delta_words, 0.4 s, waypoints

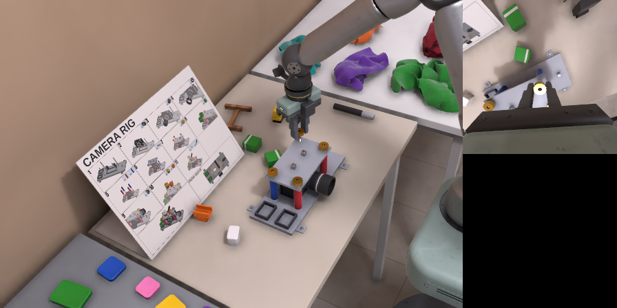R 86 932 1081, 0 100 0, 81 0 58, 24. Base. Camera 1063, -7 68 73, 99 10 0

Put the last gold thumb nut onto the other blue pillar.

R right 1 down 5 tipaway 0 close 8 B500500500
